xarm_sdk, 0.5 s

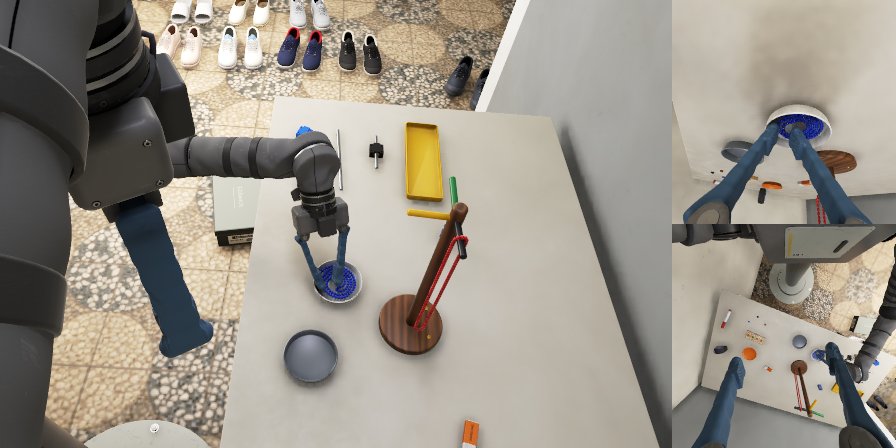R 327 -94 584, 0 0 -100, -16 99 0, 124. L 581 144 29, -1 -50 -86, 100 -1 0, 17. Camera 362 -320 903, 26 54 -80, 94 -34 7
right.set_servo_cartesian([327.0, -94.1, 583.5, 179.9, 0.0, -170.9])
right.set_gripper_position(850)
left.set_servo_cartesian([581.5, 143.9, 29.1, -179.8, 30.3, 89.7])
left.set_gripper_position(118)

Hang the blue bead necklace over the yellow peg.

right.set_servo_cartesian([327.0, -94.2, 583.5, 179.9, 0.0, -170.9])
left.set_servo_cartesian([579.9, 143.3, 27.0, -180.0, 29.9, 90.1])
